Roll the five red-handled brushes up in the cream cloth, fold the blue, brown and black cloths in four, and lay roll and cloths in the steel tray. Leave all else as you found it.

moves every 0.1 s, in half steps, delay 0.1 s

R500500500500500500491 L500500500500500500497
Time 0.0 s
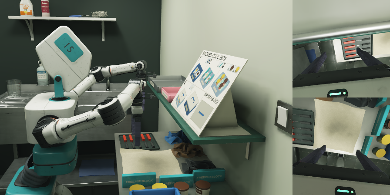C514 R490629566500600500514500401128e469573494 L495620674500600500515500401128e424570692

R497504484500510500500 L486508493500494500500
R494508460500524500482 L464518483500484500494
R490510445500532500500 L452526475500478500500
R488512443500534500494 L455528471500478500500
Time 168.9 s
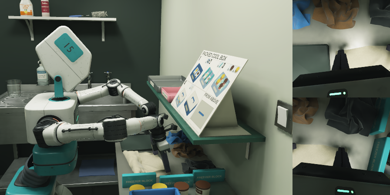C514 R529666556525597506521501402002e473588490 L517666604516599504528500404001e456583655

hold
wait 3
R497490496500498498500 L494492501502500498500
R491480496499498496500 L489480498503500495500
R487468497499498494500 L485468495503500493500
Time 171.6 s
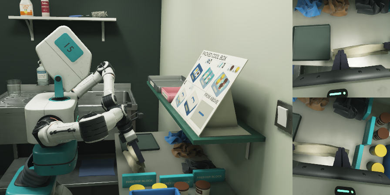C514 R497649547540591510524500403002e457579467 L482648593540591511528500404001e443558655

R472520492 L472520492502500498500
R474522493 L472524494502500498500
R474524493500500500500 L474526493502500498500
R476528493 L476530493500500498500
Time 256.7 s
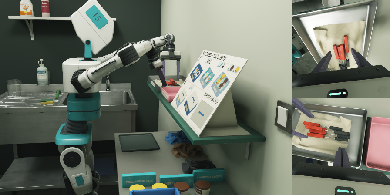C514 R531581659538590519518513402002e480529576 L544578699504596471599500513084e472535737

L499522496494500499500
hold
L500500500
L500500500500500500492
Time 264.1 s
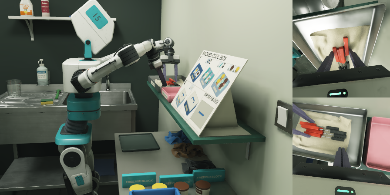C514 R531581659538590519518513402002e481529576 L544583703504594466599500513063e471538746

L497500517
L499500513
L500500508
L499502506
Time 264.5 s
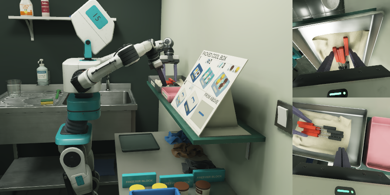C514 R531581659538590519518513402002e481529576 L544583706504594466599500513063e470538749

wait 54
L500500500500500500513
hold
hold
hold
hold
hold
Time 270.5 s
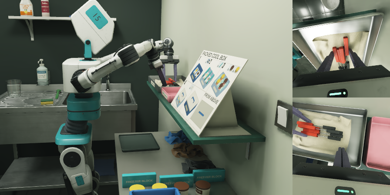C514 R531581659538590519518513402002e481529576 L543583707504594466599500513063e470538749

hold
hold
L500498502
L501484504
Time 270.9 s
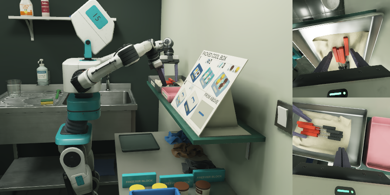C514 R531581659538590519518513402002e481529576 L543583707504594466599500513076e470538749

L499470506
L500464510
L501466516500500500497
L505478523
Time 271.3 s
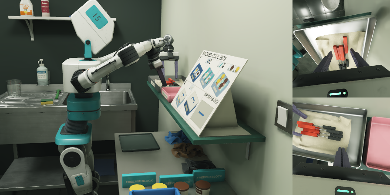C514 R531581659538590519518513402002e481529576 L544577709504594466599500513076e470536747

L509490533
L515498542
L517500541
L509500525502500500497
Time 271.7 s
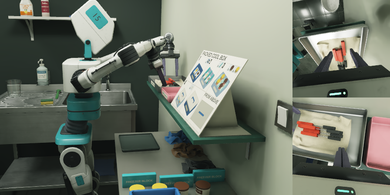C514 R531581659538590519518512402002e481529576 L546575717504594466599500513073e472536743

hold
L500498502500500500497e500510502
Le504514499
L502502502500498500497
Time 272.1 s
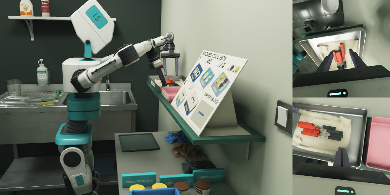C514 R531580659538590519518513402002e481528576 L546575718504594466599500512067e473538739

R500502500 Le502510500
L500500500500500500497
Le505512493
L500500500502500500497
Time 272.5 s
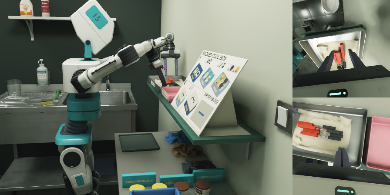C514 R531581659538590519518513402002e481529576 L547575719504594466599500513061e474540739

hold
L500500500500500500497e503508493
Le506510491
L500500498500500500497
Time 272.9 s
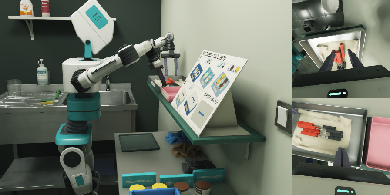C514 R531581659538590519518513402002e481529576 L547575718505594466599500513055e475542739

Le505506493
L500500502500500500497
Le502506489
L503500505500500500497
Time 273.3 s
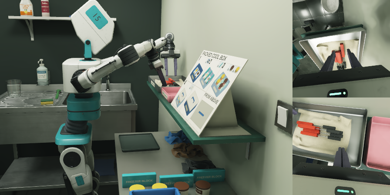C514 R531581659538590519518513402002e481529576 L547575719505594466599500513049e475543737

L505502513e489458468
L502498518502500500497e483448469
Le490472484
L500500502502500500497
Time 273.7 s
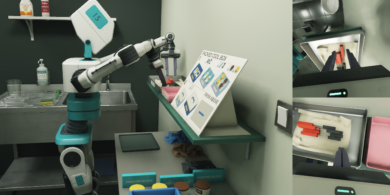C514 R531581659538590519518513402002e481528576 L547575721504594466599500513043e474537732

hold
L502500500500500498497
hold
L500500500500500500497
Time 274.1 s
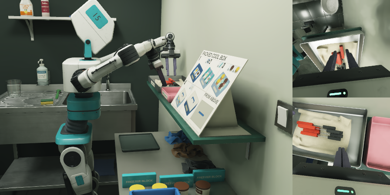C514 R531581659538590519518513402002e481528576 L547575721505594466599499513037e473535731

hold
hold
L513496503499498494497e507542535
L513498503500498490500
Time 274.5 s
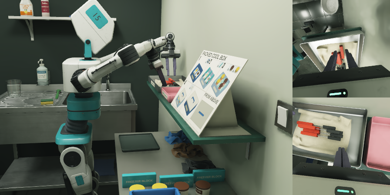C514 R531581659538590519518513402002e481528576 L547575721505594466599499513031e474535731

L498514502500500492500
L492522500502502489500e500584569
L491524498501502487500e492570561
L494524499500500492500e494544540
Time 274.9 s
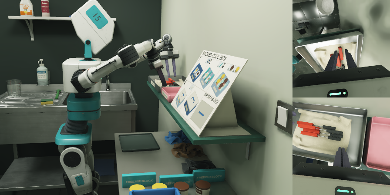C514 R531581659538590519518513402002e481529576 L548578722515594468599489513031e475557749

L498524500499500496497e497526523
L502520500e497512515
L502518500
hold
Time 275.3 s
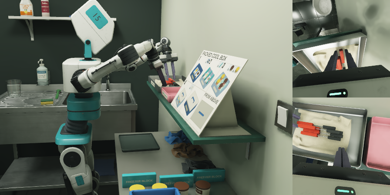C514 R531581659538590519518513402002e481528576 L547583722516593468598487513031e474561753

L500504500
hold
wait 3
L500500500500500500493
hold
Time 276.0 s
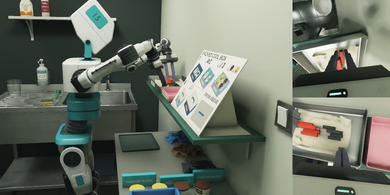C514 R531581659538590519518513402002e481528576 L547584722516593468598487513028e474561753

hold
hold
L500500500500500500493
hold
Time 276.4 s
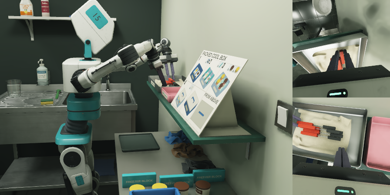C514 R531581659538590519518513402002e481528576 L547583722516593468598487513016e474561753

L500500500500500502494
hold
L500500500500500500494
hold
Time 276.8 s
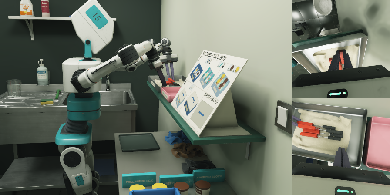C514 R531581659538590519518513402002e481528576 L547583722515593468598488513015e474561752

hold
L502492500500500502500
L502482498499500504500
L499480494499500504500e502466489
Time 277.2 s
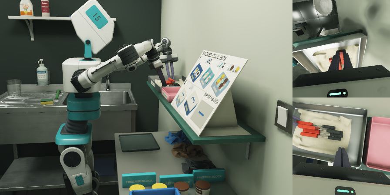C514 R531581659538590519518513402002e481528576 L548582722514593467599490513015e475558751

L497484495499500504500e500470492
L497486496499500504500
L495490495499500504500
L495496495501500504500
